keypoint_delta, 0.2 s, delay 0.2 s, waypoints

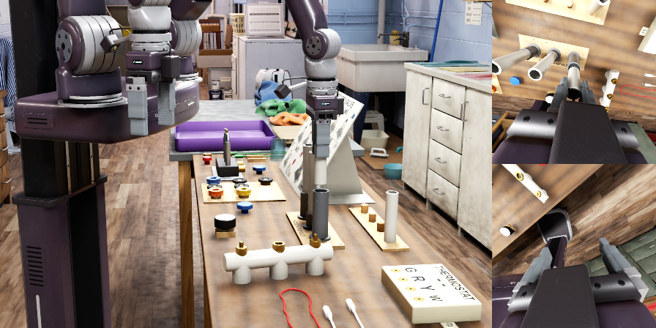R -159 206 1165, 0 100 0, -32 0 -95, 94. L 159 316 1449, 1 100 0, 10 0 -100, 26. Base. Camera 527, 0 23 97, 100 0 0

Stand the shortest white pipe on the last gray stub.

R500500501500500499500500499 L502506503498500524502500472 B501500500
